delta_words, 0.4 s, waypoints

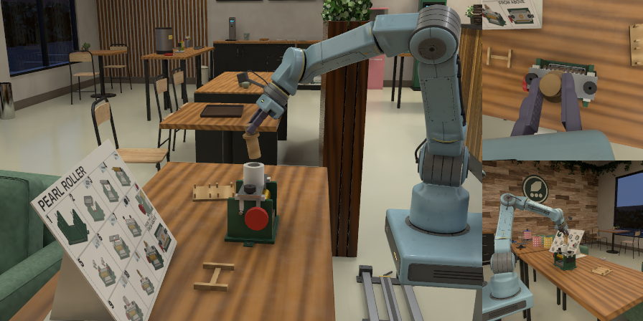R 21 278 1285, -63 77 -11, -16 0 99, 22. Base. Camera 547, 0 27 96, 100 0 0

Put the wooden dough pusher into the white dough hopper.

R left 5 down 1 near 14 ccw 2 close 22
